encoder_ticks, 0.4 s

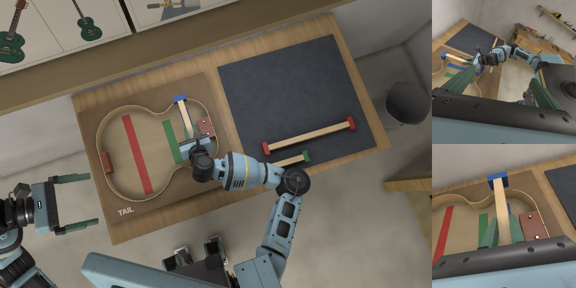R joints 85 46 -70 117 -157 76 69, 599 -202 113, 81 0 -59, 0 -100 0, 22. L joints 108 32 -32 96 -58 85 -4, 432 90 477, -10 -90 -42, -97 0 23, 110. Torso joints 438. Base. Camera 331 -211 1271, 16 -6 -99, -33 -94 0
3016,2567,1254,3375,261,2917,2833,22,3275,2417,1684,3144,1390,3020,1999,110,438,0,0,2048

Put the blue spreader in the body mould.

3000,2564,1249,3368,241,2906,2840,0,3275,2417,1685,3144,1390,3020,2000,110,438,0,0,2048
